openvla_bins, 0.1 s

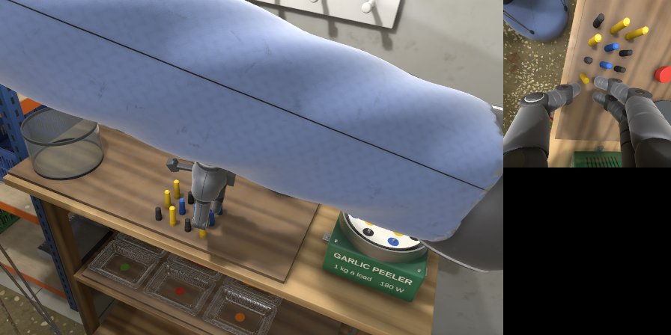R -97 99 917, -12 64 76, 21 -73 65, 22, tips 0 -23 176, 15 21 178, -15 21 178. Camera 752, 7 -78 -63

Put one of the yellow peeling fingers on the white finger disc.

128 130 130 128 128 128 37 128 128 128 128 128 128 128 128 128
